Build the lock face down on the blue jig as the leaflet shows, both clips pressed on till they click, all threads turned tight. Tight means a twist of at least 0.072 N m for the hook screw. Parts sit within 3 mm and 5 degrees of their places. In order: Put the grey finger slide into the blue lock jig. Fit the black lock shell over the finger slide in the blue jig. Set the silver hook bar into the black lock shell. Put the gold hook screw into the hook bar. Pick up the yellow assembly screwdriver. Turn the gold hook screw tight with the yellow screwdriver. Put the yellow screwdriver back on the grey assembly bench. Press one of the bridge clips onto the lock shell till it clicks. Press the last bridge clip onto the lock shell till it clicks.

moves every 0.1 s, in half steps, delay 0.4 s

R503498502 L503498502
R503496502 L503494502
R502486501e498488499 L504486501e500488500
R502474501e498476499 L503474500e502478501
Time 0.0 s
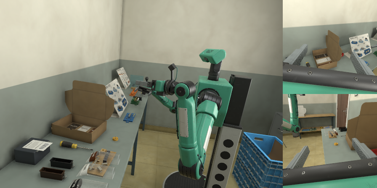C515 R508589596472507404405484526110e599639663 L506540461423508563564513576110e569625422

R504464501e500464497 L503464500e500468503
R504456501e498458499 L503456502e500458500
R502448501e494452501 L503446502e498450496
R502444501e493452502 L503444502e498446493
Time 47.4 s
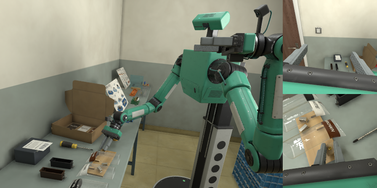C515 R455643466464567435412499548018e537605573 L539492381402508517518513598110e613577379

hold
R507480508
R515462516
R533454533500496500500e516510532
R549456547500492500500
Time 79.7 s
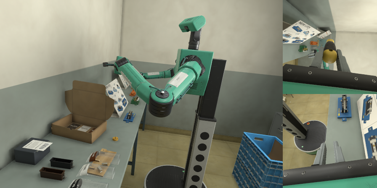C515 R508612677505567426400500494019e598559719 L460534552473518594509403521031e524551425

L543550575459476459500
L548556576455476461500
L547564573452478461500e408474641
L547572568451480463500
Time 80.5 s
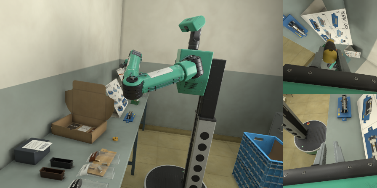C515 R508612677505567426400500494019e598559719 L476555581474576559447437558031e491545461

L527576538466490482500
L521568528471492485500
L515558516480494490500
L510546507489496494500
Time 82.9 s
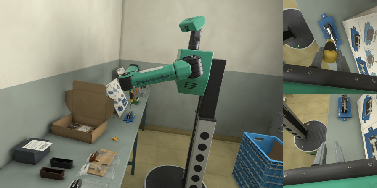C515 R509612677505567426400500494019e598559719 L489597602500600498426502567031e483550511

L500502497500614500500
L500502497500614500500
L500502497500614500500
L500502497500614500500
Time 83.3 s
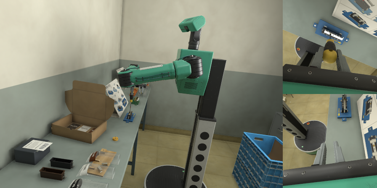C515 R508612677505567426400500494019e598559719 L489597602500600498499502600031e481545510

L501502498500614500500
L501502498500616500500
L500502500500614500500
L500502500498614499500
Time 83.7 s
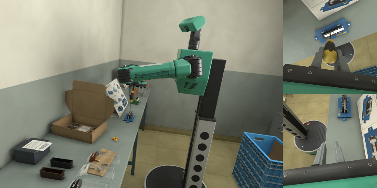C515 R508612677505567426400500494019e598559719 L488597602500600499580501560031e480539509

L500502500500614500500
L501502498500614500500
L501502498500614500500
L501500498500614500500
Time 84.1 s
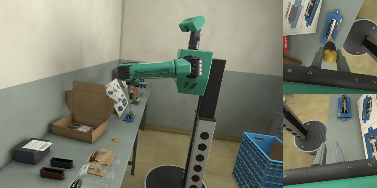C515 R509612677505567426400500494019e598559719 L488597602500600499600500490031e479535510

L503500500500614500500
L503502500500614500500
L503500500500614500500
L503500500500612500500
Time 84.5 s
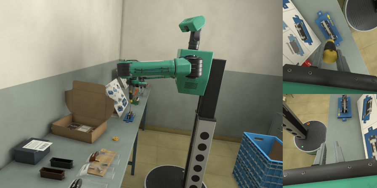C515 R509612677505567426400500494019e598559719 L488597602500600500559500419031e479532510

L504500498500612500500
L504500498500614500500
L502500497500606500500
L501500498500566500500
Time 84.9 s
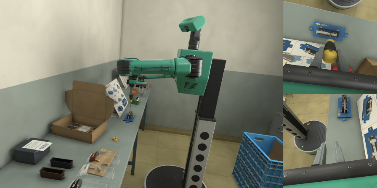C515 R508612677505567426400500494019e598559719 L488597602501600500478500402031e478529510

L501500498500524500500
hold
hold
L500494497500492500500
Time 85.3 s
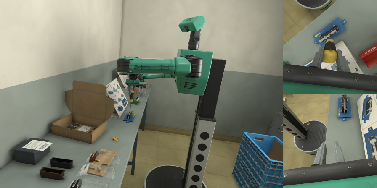C515 R508612677505567426400500494019e598559719 L489597602501600500416501446031e478527511

L500490497500478500500
L498490499500440500500
L500496497502404501500
L500498497502386501500
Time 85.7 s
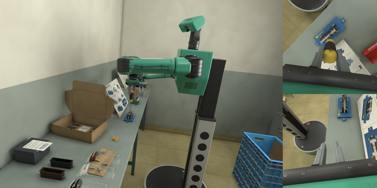C515 R508612677505567426400500494019e598559719 L489597603501600499414500449031e478527511

L499498494502382501500
L499498494502384501500
L501498496502384501500
L502498497503382500500
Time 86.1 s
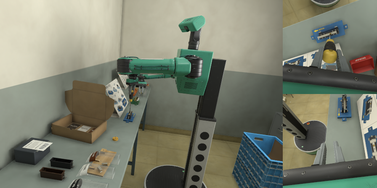C515 R508612678505567426400500494019e598559719 L488596603501600499451500413031e478527511

L502498497503382500500
L502498494500384500500
L502498494500384500500
L504498495502382501500
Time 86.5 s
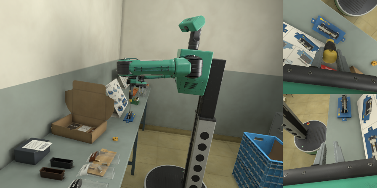C515 R508612677505567426400500494019e598559719 L488596602501600500535500406031e478529510

L505498496502382501500
L504498495500382500500
L504498495500382500500
L504498498499382502500
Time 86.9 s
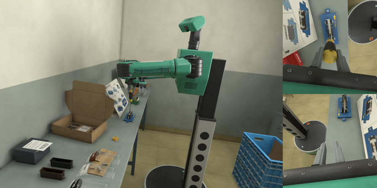C515 R508612677505567426400500494019e598559719 L488596602501600501594500466031e479532509

L506498499499382502500
L506498499502382501500
L504498498502382501500
L504498498500384500500
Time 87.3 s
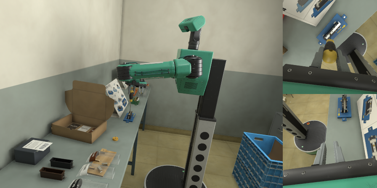C515 R508612677505567426400500494019e598559719 L488596601500600500586500551031e479536508

L503498500500384500500
L503498500499382502500
L504500501500390500500
L503502500502432501500
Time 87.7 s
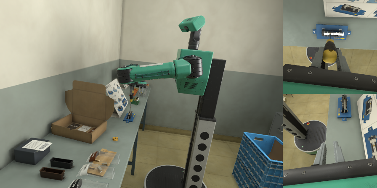C515 R508612677505567426400500494019e598559719 L489596601500600499516501599031e480540509

L502506497502484501500
L502504497500546500500
L502504497500594500500
L501502496500616500500
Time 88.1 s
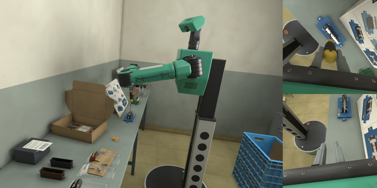C515 R508612678505567426400500494019e598559719 L489596602501600499439502579031e481545510

L501502496500618500500
L499502494500620500500
L499502494500620500500
L498502496498620499500
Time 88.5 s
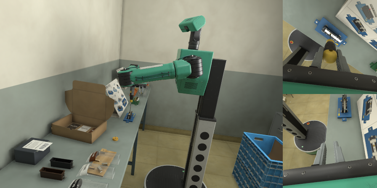C515 R509612677505567426400500494019e598559719 L489597602500600499477501597031e481544509

L500502497498620499500
L500502497500620500500
L500502497500620500500
L498502499500618500500
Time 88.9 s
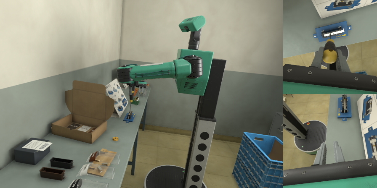C515 R508612677505567426400500494019e598559719 L489597601500600500561500579031e480539508

L498502499498618499500
L500502500500620500500
L500502500500620500500
L500502500500622500500
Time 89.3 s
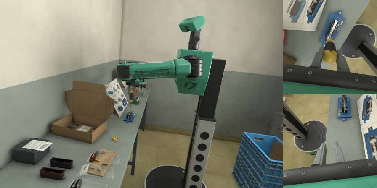C515 R508612677505567426400500494019e598559719 L488597601500600500600500503031e479535509

L500500500500622500500
L503502500500620500500
L503502500500620500500
L503500500500620500500
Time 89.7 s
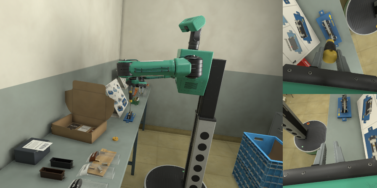C515 R509612677505567426400500494019e598559719 L488597602501600500566500425031e479531509

L503500500500618500500
L504500498500620500500
L504500498500612500500
L504500498500570500500
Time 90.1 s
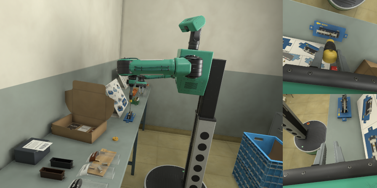C515 R508612677505567426400500494019e598559719 L488597602502600500482500402031e478529510

hold
L502500497500504500500
hold
hold
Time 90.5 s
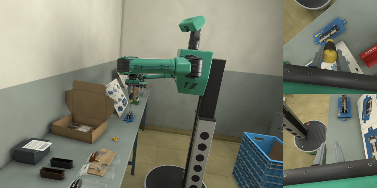C515 R508612677505567426400500494019e598559719 L488597603502600499416501446031e478527511

L501494496500492500500
L499490494501476498500
L498490496503440500500
L500496497502404501500
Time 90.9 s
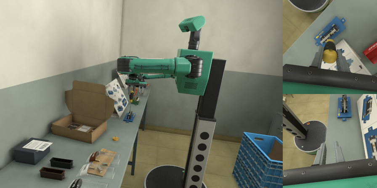C515 R508612677505567426400500494019e598559719 L488597603502600499413501450031e478526511

L501498496500386500500
L501498496500384500500
L501498496502382501500
L502498494502382501500
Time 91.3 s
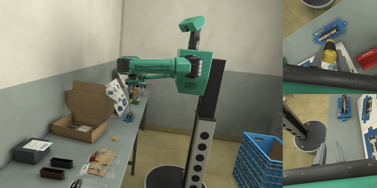C515 R508612677505567426400500494019e598559719 L488596602502600500433502426031e478526510

L502498494503382500500
L504498495501382498500
L504498495500384500500
L504498495500384500500
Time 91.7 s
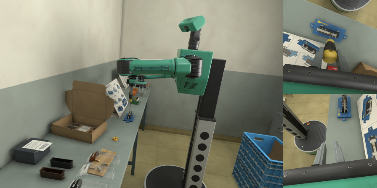C515 R508612678505567426400500494019e598559719 L488596602501600501514501401031e478528509

L504498495502382501500
L504498495502382501500
L504498498500382500500
L506498499500382500500
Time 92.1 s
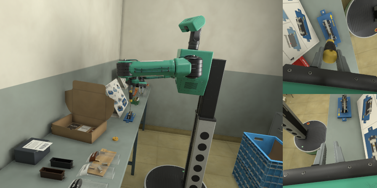C515 R508612677505567426400500494019e598559719 L488596601501600501585500447031e479531508

L506498499500382500500
L506498499502382501500
L504498498500382500500e502512507
L504498498500382500500
